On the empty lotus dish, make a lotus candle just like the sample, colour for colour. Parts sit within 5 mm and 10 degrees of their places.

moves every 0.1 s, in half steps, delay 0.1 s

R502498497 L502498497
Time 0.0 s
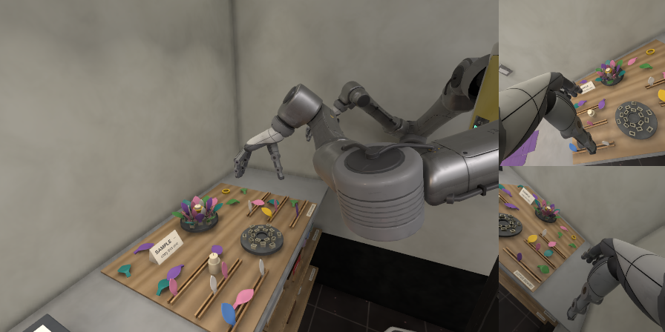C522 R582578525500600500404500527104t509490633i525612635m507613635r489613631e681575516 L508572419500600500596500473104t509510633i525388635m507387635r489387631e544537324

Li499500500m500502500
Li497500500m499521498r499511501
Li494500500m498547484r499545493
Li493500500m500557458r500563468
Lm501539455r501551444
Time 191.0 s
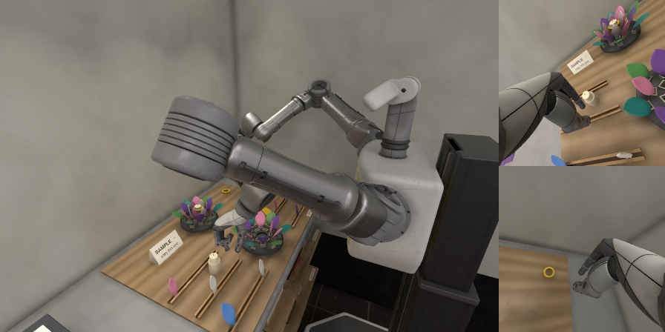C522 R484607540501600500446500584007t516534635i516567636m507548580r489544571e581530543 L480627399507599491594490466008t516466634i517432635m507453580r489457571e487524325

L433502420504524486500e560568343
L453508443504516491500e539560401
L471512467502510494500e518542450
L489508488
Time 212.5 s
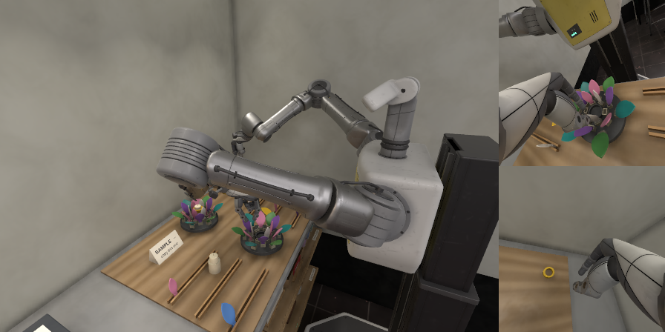C522 R484607540501600500447500584007t516534635i516567636m507548580r489544571e581530543 L497626441512599502402512487007t516466634i517434635m507453579r489457571e471539366

L436494434499520497500e497504472
L418500417499526497500e495510471
L410502410498528499500e495512471
L408504406498528499500e495516475
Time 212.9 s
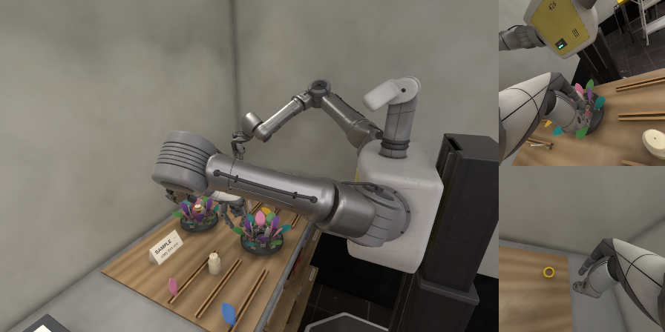C522 R484607540501600500447500584007t516534635i516567636m507548580r489544571e581530543 L481625426513599500401513504007t516467634i517433635m507453580r489457571e471540358

L408502406498530499500e496516481
L408502406497530501500e496514488
L407502408497530501500
L407504408497530501500
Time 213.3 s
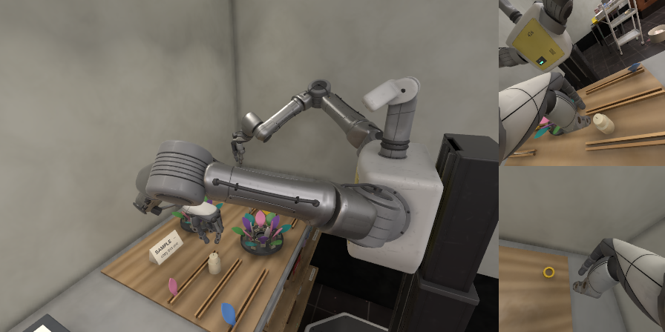C522 R484607540500600500447500585007t516534635i516567636m507548580r489544571e581530543 L462626407514599498404514524007t516467634i517433635m507453580r489457571e470543353

L407504408497530501500
L414506413496528499500
L423508424497524501500
L447512446497518501500e493518517
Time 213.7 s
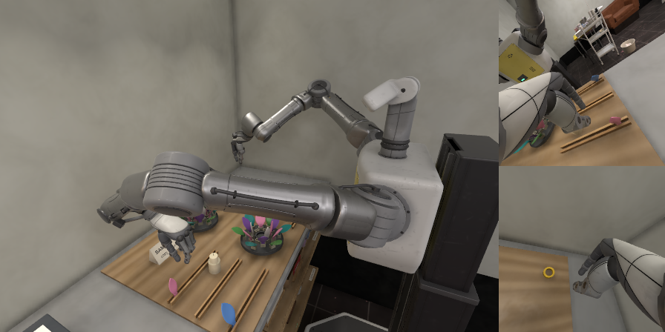C522 R484607540501600500447500584007t516534635i516567636m507548580r489544571e581530543 L444627389515599495410516541007t516467634i517433635m507453580r489457571e469548351

L470512469496512502500
L489508488
hold
L503500499
